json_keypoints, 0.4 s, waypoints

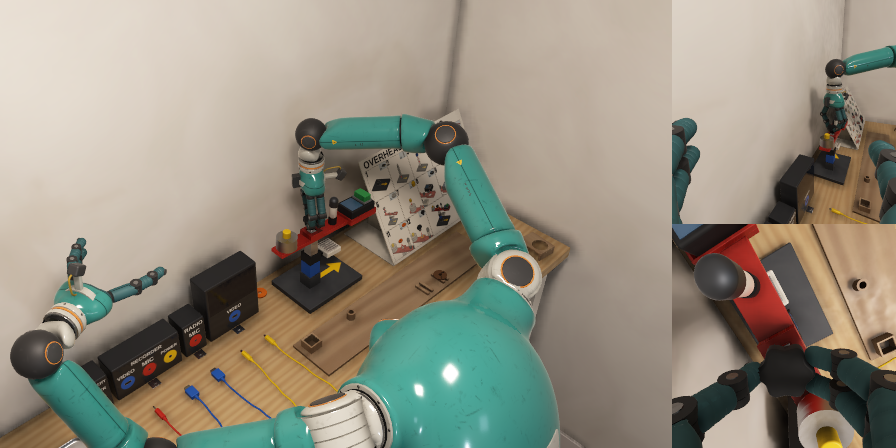R 555 -195 228, 0 0 -100, -90 44 0, 29, tips 0 -23 145, 12 23 146, -12 23 146. L 467 343 469, 50 -87 -7, -87 -49 -11, 126, tips 0 75 145, 12 -74 147, -12 -74 147. Base. Camera -445 738 1297, 55 -56 -62, -70 -71 2
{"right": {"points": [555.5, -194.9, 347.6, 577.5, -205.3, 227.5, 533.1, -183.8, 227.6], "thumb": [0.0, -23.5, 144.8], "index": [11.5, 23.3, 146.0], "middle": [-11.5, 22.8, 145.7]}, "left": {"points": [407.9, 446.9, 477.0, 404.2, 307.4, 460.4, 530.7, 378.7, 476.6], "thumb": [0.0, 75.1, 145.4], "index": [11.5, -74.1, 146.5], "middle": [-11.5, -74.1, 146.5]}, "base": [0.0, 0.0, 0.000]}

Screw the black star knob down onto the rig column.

{"right": {"points": [554.5, -195.8, 348.4, 557.2, -212.9, 228.5, 550.4, -179.1, 228.4], "thumb": [0.0, 3.9, 133.2], "index": [11.5, 1.2, 137.5], "middle": [-11.5, 0.7, 137.6]}, "left": {"points": [407.5, 447.0, 477.0, 403.8, 307.5, 460.4, 530.3, 378.7, 476.7]}, "base": [0.0, -0.1, 0.000]}
